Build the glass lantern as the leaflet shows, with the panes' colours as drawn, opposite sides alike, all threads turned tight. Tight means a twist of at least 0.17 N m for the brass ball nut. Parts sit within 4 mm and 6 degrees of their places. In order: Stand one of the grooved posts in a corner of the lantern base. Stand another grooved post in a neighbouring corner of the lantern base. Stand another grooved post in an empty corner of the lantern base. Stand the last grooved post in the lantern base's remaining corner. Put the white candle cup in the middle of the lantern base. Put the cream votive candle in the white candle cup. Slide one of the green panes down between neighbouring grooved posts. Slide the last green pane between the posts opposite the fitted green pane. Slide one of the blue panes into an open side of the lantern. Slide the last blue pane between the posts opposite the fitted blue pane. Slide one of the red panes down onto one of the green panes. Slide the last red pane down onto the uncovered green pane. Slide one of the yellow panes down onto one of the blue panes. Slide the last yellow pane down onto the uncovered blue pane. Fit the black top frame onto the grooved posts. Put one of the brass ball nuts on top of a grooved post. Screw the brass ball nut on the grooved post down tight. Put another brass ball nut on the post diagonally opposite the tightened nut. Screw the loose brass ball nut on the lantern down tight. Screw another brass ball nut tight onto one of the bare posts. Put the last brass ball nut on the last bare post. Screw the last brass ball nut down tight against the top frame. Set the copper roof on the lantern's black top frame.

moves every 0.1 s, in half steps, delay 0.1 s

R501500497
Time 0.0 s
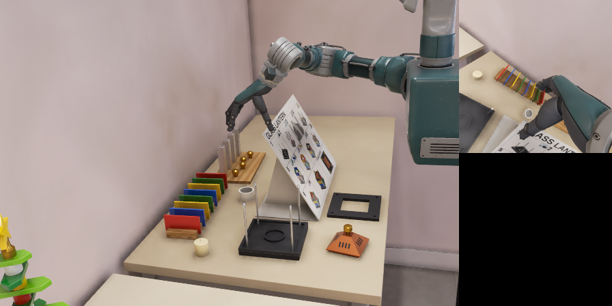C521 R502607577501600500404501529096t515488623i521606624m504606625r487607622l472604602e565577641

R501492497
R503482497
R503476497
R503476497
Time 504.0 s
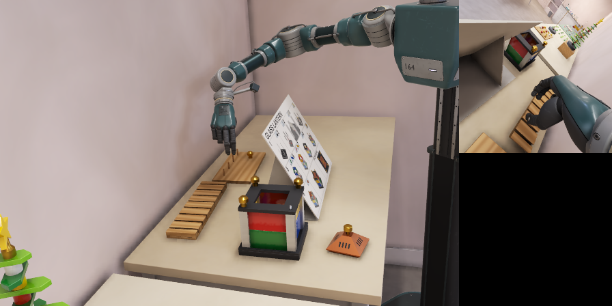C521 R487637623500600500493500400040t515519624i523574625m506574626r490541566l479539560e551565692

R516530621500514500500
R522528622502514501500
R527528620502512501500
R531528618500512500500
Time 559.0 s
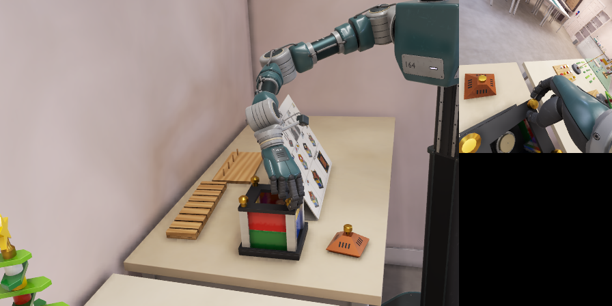C521 R523638523500600501540501408028t515525625i524568625m506569625r490540565l479539559e529576622

R504502497500392500500t500505500i500496500m500495500
R504500497499398502500t500502500i500495500m500501500
R504498500502432501500t500507498i499497499m500498499r500500499l500501499
Rt501516495i498494498m500494497r500500497l501500498
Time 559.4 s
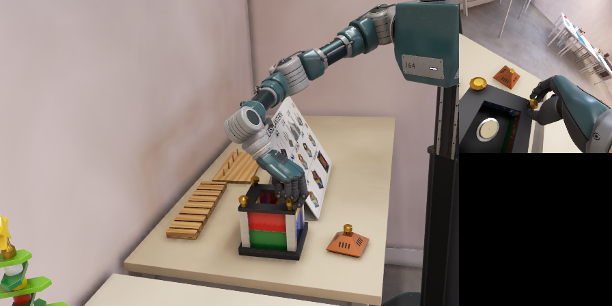C521 R523639522501600499594499467021t516529625i524564626m506565625r490540566l479539560e537577596

Rt501525491i498491497m500490496l501500497
R504496502501500503500t501523492r500500497l501500497
Ri499489497m499490497r500500497
Rt502522492r500500497l501500498
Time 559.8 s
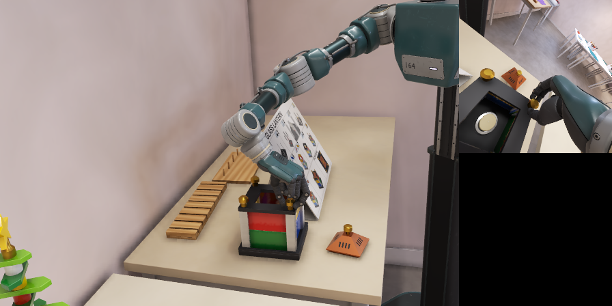C521 R523639523500600500596500471017t515531624i524564625m506563624r490540562l479539556e538577595

R504496500500504500500r500500497l500500498
R504498500500540500500t502523492m500491496l500500498
R502498501501582503500r500501497l500501498e466516600
R504496502499604502500
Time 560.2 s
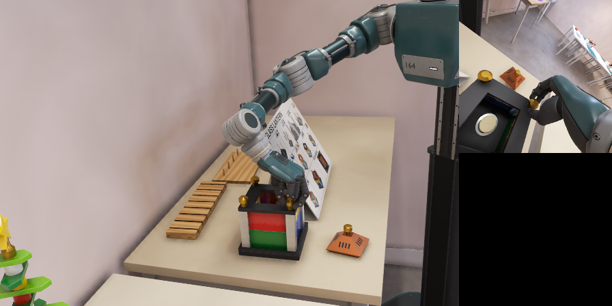C521 R523639522500600501588500453017t515531624i524563625m506562625r490540559l479539554e534579606

R504496502498606499500
R504496500498596499500r500501499l500501499e483496584
R503496499500586500500
R504496497500580500500e493490544
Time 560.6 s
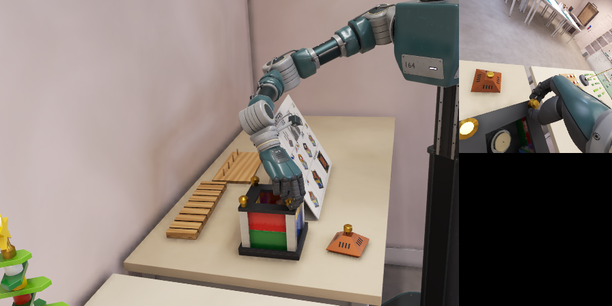C521 R523639523500600501535501406016t514532624i525563625m506563625r490541557l479541552e530579624

R503496499499578502500t504522492m500490496r499501499l500501499
R503498499499578502500
R504498497500578500500
R504496497500584500500
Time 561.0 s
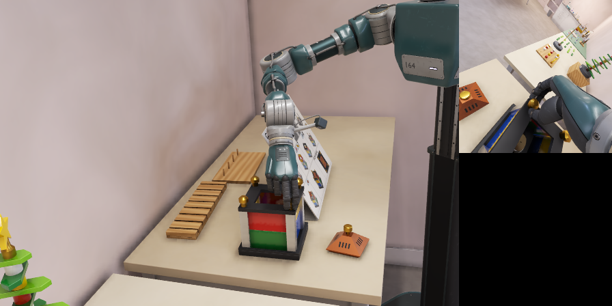C521 R523639523500600501479501402016t512532624i525563625m506564625r490542556l478542551e530579628

R502496496499590502500t508522492m500489496r500501499
R502496496499598502500
R502496496500606500500t511522492
R505498494500610500500
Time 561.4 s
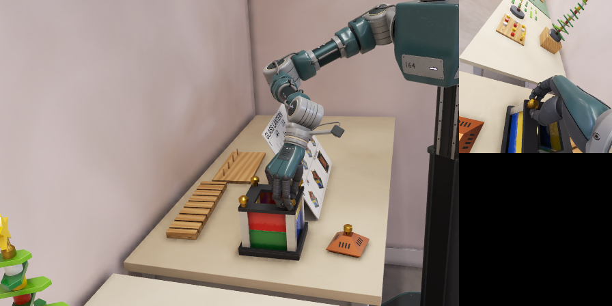C521 R523639523500600500422500437014t509533624i525563625m507561624r490543556l478542551e533587620

R506496492502610501500t513522492i497489496m499495498e535522403
R507496490502610501500e540514397
R506496488500610500500t514518494m500499500
R506494488500580500500t508507498i499496499m500501500
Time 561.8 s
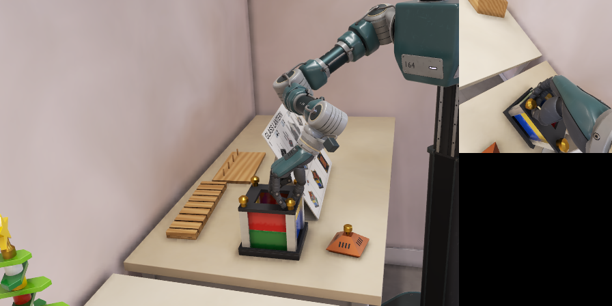C521 R523639524500600500401500513006t506537622i524561625m506555622r490543556l478542551e542592601

R505494487500536500500t503497501i501502501
R504494488500510500500t503493502i501503501m500501500
R505496494t505492502i501503500m500502500
R505498496501474498500t506495502i500503500m500502500
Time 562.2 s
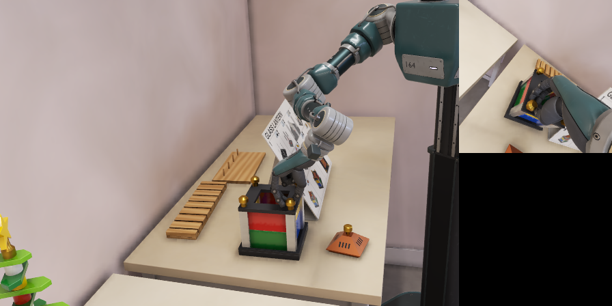C521 R523639523499600500408500538010t502536621i524563625m506558623r490543556l478542551e544592596

R505500496501438498500t504497501i500504500m501502499
R503500499502414501500t507493501i500505500m501506500r500498504l501498502e458482571
R504500502502408501500t510499501i499499500m501504501r500497509l501497507
R504500502500410500500t507501501i499495500m500503502r500498509l501498508
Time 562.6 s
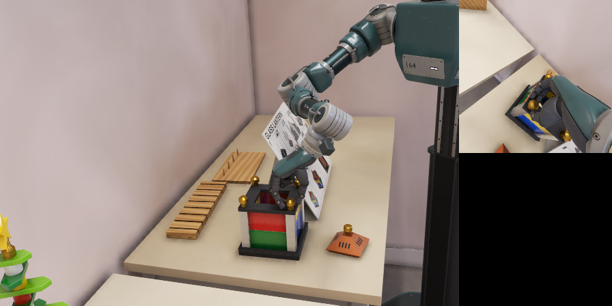C521 R523639522499600500400499494026t510526624i525568625m506566624r490541558l479540552e537589609

R504498500500412500500t503501500m500502501r500500506e472476571
R504498502500436500500i500495500l500500502
R502500501t500502500i500499500m500499500
Rt500511498i499496499m500495499r500500499l500500499
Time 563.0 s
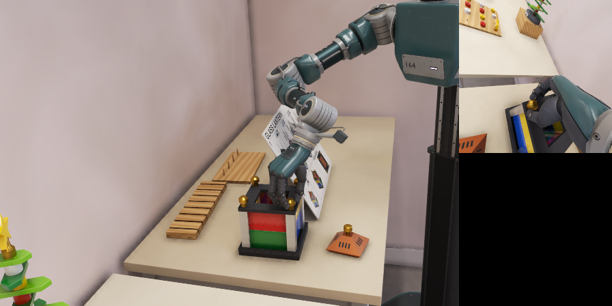C521 R523638523499600500417499445024t515527624i524564626m507568625r490540566l479539559e533586620

R505502498501502498500t501518495i499492497m499492497r500500497l501500497
R503500499t501512497i499494498m500496498
Ri499493498m500497499r500500497l501500497
Rt502512497i499492498m500496499r500500497
